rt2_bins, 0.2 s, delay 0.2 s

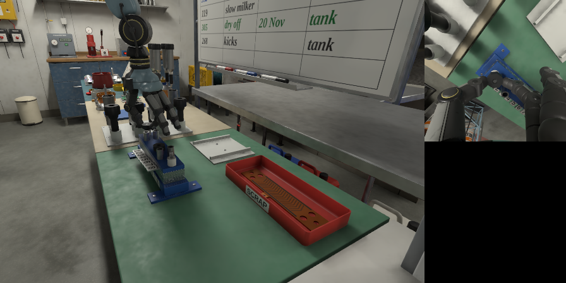R 666 114 121, 1 0 -100, 51 -86 0, 26, tips 0 -26 175, 30 100 175, 0 23 177, -30 96 176. Base. Camera 385 -614 380, 56 73 -40, 80 -60 1

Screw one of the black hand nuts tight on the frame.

0 128 128 128 129 127 120 235 128 128 128 128 128 128 128 128 128 128 128 128 128 128 128
